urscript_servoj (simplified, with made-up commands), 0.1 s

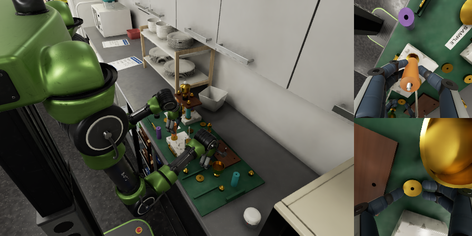R joints -16 4 99 9 -62 167, 542 -75 1016, 2 1 -100, -88 -47 -2, 33, tips 0 -25 130, 12 25 131, -12 24 131. L joints -18 -2 122 -27 -92 -140, 460 145 1105, -3 -2 -100, 87 49 -4, 18, tips 0 17 145, 12 -18 146, -12 -19 147. Torso joints 827. Base. Camera 82 -623 1856, 36 70 -62, 89 -46 -1
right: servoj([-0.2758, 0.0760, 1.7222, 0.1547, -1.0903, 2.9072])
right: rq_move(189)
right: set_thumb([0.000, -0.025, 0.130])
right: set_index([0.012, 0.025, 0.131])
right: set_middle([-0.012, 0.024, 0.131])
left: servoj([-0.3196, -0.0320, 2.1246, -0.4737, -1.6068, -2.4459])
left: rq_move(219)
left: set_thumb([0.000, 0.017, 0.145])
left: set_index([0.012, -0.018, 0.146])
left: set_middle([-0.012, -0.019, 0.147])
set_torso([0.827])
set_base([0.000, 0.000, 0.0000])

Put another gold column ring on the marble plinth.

left: servoj([-0.3196, -0.0528, 2.0908, -0.4734, -1.5554, -2.4194])
left: rq_move(249)
left: set_thumb([0.000, 0.009, 0.143])
left: set_index([0.012, -0.010, 0.143])
left: set_middle([-0.012, -0.011, 0.144])
set_base([0.000, 0.000, 0.0003])
